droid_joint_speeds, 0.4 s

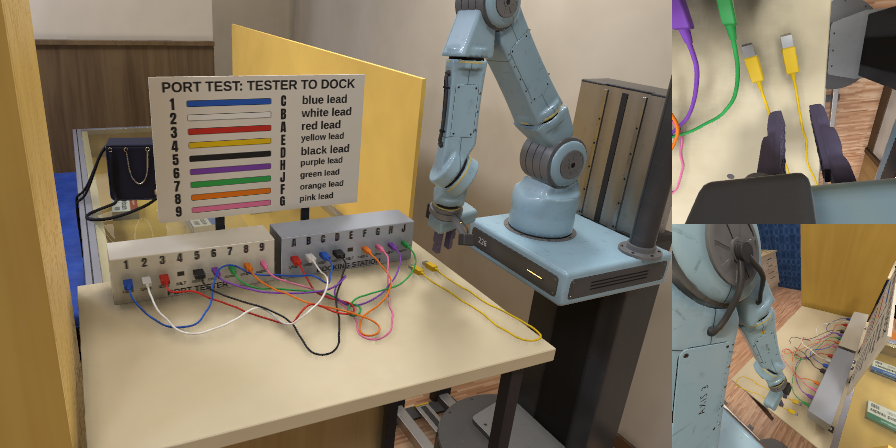R joints 0 32 9 145 -63 22 141, 345 -1 78, -9 -21 -97, -98 -13 12, 22. Torso joints 589. Base. Camera 1057 973 599, -39 -84 -38, -91 41 5

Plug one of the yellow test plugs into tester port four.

[-0.01, 0.03, -0.07, 0.00, -0.06, -0.04, 0.03, 0.69, 0.000, 0.000, 0.000, 0.000]
